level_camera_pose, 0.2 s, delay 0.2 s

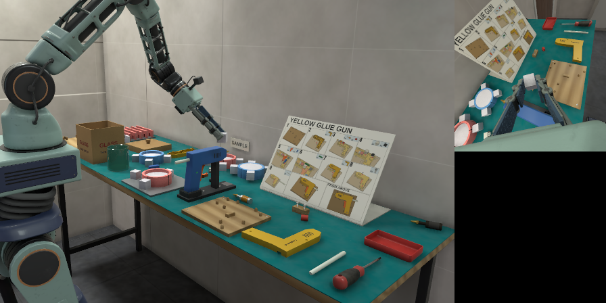R -23 283 1308, 69 70 -16, -24 1 -97, 27. Base. Camera 520, 1 26 97, 100 -2 0
R494571577569570484476501403027 B500500500

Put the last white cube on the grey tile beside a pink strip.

R473572589567571476465501406026
